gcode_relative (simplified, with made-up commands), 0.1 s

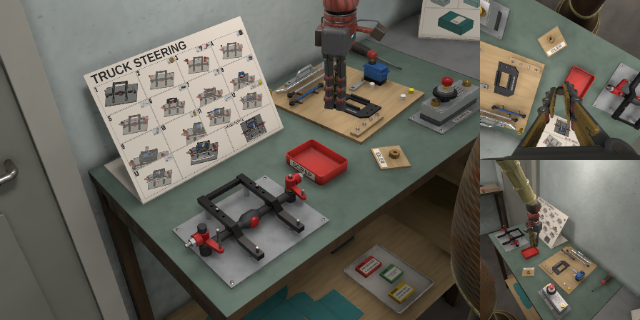R 509 94 1034, 0 -1 -100, -55 83 -1, 15. Base. Camera -200 773 1621, 68 -40 -61, -55 -83 -7

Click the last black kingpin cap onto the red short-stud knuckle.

G91 G1 X-8.3 Y22.3 Z-0.2 A0.0 B-0.1 C0.2 S0.3
